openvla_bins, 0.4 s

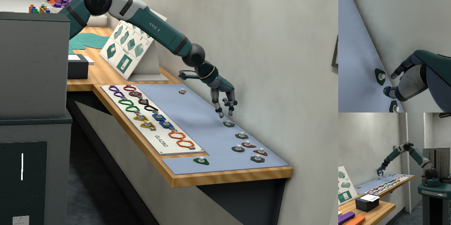R 191 1 1898, 15 98 9, 80 -17 57, 12, tips 15 28 124, 15 66 125, 6 44 74. Base. Camera 653, 11 -94 -33

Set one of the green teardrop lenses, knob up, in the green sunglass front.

137 134 143 129 124 127 32 128 128 128 128 128 128 128 128 128 128 128 128
